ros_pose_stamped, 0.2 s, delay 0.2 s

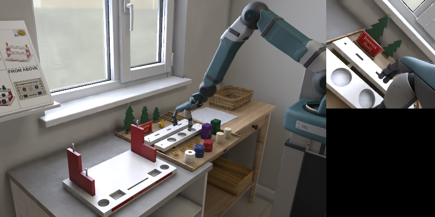R 86 -572 886, 0 0 -100, 2 -100 0, 72, tips 15 3 124, 21 90 126, 4 90 125. Base. Camera 1096 184 1439, -71 -62 -35, -67 74 3
pose: {position: {x: 0.0858, y: -0.5723, z: 0.8856}, orientation: {x: 1.000, y: 0.010, z: 0.000, w: 0.001}}
gripper: {position: 0.0720}
thumb: {thumb_x: 0.0153, thumb_y: 0.0032, thumb_z: 0.1244}
index: {index_x: 0.0210, index_y: 0.0904, index_z: 0.1256}
middle: {middle_x: 0.0041, middle_y: 0.0901, middle_z: 0.1255}
base: {forward: 0.0000, left: 0.0000, turn_left: 0.000}

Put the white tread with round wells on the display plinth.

pose: {position: {x: 0.0854, y: -0.5712, z: 0.8757}, orientation: {x: 1.000, y: 0.010, z: 0.000, w: 0.002}}
thumb: {thumb_x: 0.0155, thumb_y: 0.0037, thumb_z: 0.1244}
index: {index_x: 0.0210, index_y: 0.0906, index_z: 0.1250}
middle: {middle_x: 0.0041, middle_y: 0.0902, middle_z: 0.1255}
base: {forward: -0.0001, left: 0.0000, turn_left: 0.000}
